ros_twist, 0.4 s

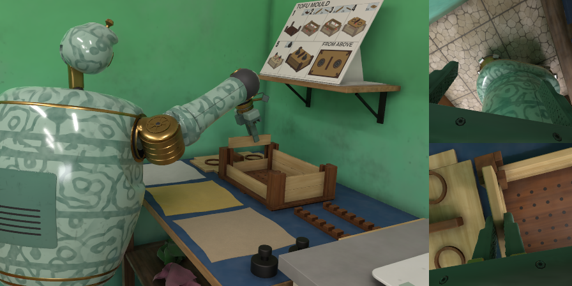R 684 -399 963, 24 -29 -93, -77 -64 0, 11. L 325 165 638, 0 0 -100, 0 -100 0, 110. Base. Camera -833 -596 1307, 95 22 -23, 23 -97 2

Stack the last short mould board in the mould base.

right_twist: {linear: {x: -0.002, y: 0.001, z: -0.017}, angular: {x: 0.00, y: 0.00, z: 0.00}}
right_gripper: {position: 0.000}
left_twist: {linear: {x: 0.000, y: 0.000, z: 0.000}, angular: {x: 0.00, y: 0.00, z: 0.00}}
left_gripper: {position: 0.110}
cmd_vel: {linear: {x: 0.000, y: 0.000}, angular: {z: 0.000}}
